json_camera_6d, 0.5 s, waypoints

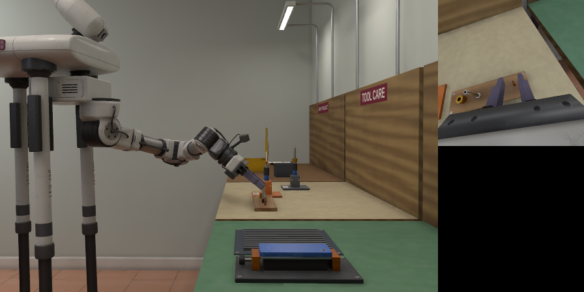R 132 122 1422, 76 64 -8, -14 4 -99, 28. Camera 255, -1 -100 -4
{"arm": {"position": [0.132, 0.122, 1.422], "rotation": [0.630, -0.768, -0.116, -0.135, 0.039, -0.990], "gripper": 0.028}}

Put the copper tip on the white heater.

{"arm": {"position": [0.148, 0.167, 1.422], "rotation": [0.630, -0.768, -0.116, -0.136, 0.039, -0.990], "gripper": 0.029}}
